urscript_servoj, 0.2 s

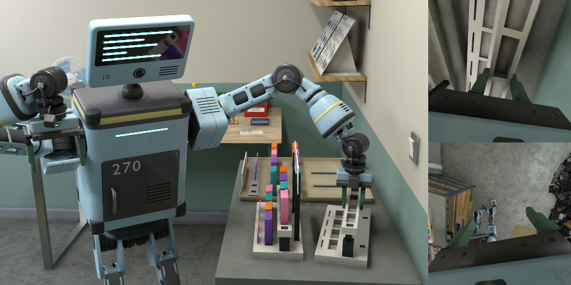R joints 134 56 -84 106 116 -115 56, 380 -299 410, 0 -1 -100, 0 -100 1, 110. L joints -29 135 -19 80 -23 45 -71, 403 622 116, -1 0 -100, 67 74 0, 44. Torso joints 491. Base. Camera 1707 -472 833, -87 40 -28, 42 91 -3
servoj([2.3356, 0.9822, -1.4622, 1.8512, 2.0305, -1.9995, 0.9844]) # right
rq_move(0) # right
servoj([-0.5079, 2.3602, -0.3287, 1.3886, -0.3958, 0.7936, -1.2472]) # left
rq_move(153) # left
set_torso([0.491])
set_base([0.000, 0.000, 0.0000])

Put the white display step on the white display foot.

servoj([-0.5107, 2.3610, -0.3269, 1.3906, -0.3959, 0.7905, -1.2452]) # left
rq_move(177) # left
set_base([0.000, 0.000, 0.0002])
